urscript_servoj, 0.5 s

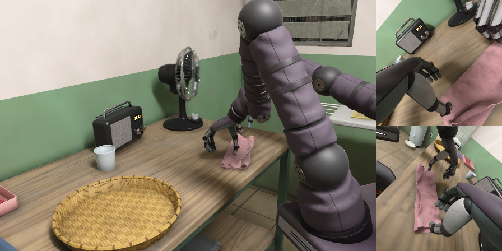R joints -28 74 -30 28 46 93 -98, 670 71 891, 0 0 -100, -42 91 0, 42, tips 15 13 139, 21 71 141, 4 70 141, -13 71 136, -28 74 121. L joints -8 15 -1 138 -96 44 126, 533 228 868, 1 1 -100, -76 -65 -1, 70, tips 16 1 139, 21 -84 140, 4 -85 140, -13 -85 136, -28 -88 121. Torso joints 443. Camera -461 670 1339, 90 -28 -32, -30 -95 -3
servoj([-0.4935, 1.2847, -0.5206, 0.4812, 0.8020, 1.6223, -1.7068]) # right
rq_move(161) # right
set_thumb([0.015, 0.013, 0.139]) # right
set_index([0.021, 0.071, 0.141]) # right
set_middle([0.004, 0.070, 0.141]) # right
set_ring([-0.013, 0.071, 0.136]) # right
set_little([-0.028, 0.074, 0.121]) # right
servoj([-0.1417, 0.2663, -0.0254, 2.4070, -1.6705, 0.7627, 2.2039]) # left
rq_move(98) # left
set_thumb([0.016, 0.001, 0.139]) # left
set_index([0.021, -0.084, 0.140]) # left
set_middle([0.004, -0.085, 0.140]) # left
set_ring([-0.013, -0.085, 0.136]) # left
set_little([-0.028, -0.088, 0.121]) # left
set_torso([0.443])

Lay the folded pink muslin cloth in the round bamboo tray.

servoj([-0.4726, 1.3215, -0.5026, 0.4053, 0.7878, 1.6756, -1.7201]) # right
rq_move(160) # right
set_index([0.021, 0.070, 0.141]) # right
set_middle([0.004, 0.070, 0.140]) # right
servoj([-0.0955, 0.2056, -0.0452, 2.4645, -1.8427, 0.6223, 2.1244]) # left
rq_move(149) # left
set_thumb([0.015, -0.009, 0.140]) # left
set_index([0.021, -0.073, 0.141]) # left
set_middle([0.004, -0.074, 0.140]) # left
set_ring([-0.013, -0.072, 0.136]) # left
set_little([-0.028, -0.075, 0.121]) # left
